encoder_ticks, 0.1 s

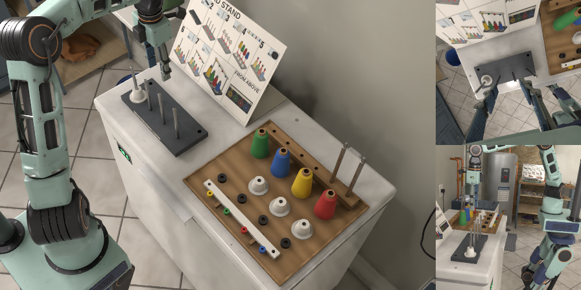R joints -56 33 -42 84 23 72 17, 502 250 250, 0 0 -100, -9 -100 0, 58. Torso joints 399. Base. Camera -35 -552 1209, 40 42 -82, 72 -70 -1
1407,2427,1567,3003,2309,2865,2240,58,399,0,0,2048

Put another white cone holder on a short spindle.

1441,2402,1564,3076,2296,2812,2182,59,399,0,0,2048
